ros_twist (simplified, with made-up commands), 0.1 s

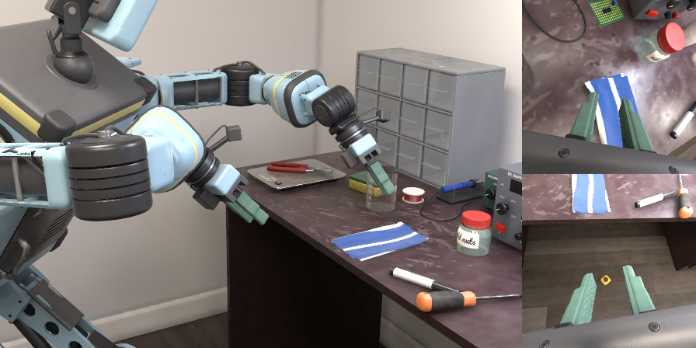R 469 38 873, 58 38 -72, 73 -64 25, 35. L 672 340 844, 60 -9 -79, 28 -90 32, 28. Camera 799 -1034 1327, -27 91 -32, 96 28 0

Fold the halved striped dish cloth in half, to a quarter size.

right_twist: {linear: {x: -0.090, y: -0.214, z: 0.044}, angular: {x: 0.04, y: 0.55, z: -0.06}}
right_gripper: {position: 0.037}
left_twist: {linear: {x: -0.014, y: -0.034, z: 0.006}, angular: {x: 0.28, y: 0.32, z: -0.59}}
left_gripper: {position: 0.027}
